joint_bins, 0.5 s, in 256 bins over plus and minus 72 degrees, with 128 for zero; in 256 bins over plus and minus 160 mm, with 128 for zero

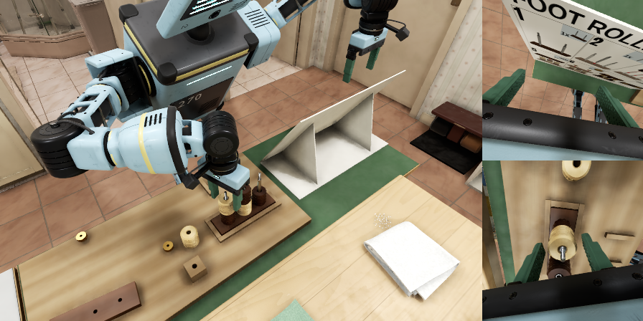R joints 136 43 -95 101 -79 93 -48, 523 -211 125, -1 0 -100, -96 -27 1, 58. L joints 3 131 41 99 125 -89 33, 483 343 252, 0 0 -100, 0 -100 0, 110. Torso joints 324. Base. Camera 900 -457 702, -56 44 -71, 64 77 -2

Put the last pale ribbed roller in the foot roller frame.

138 139 130 127 134 138 126 134 128 128 128 128 128 128 128 255 128 128 128 128
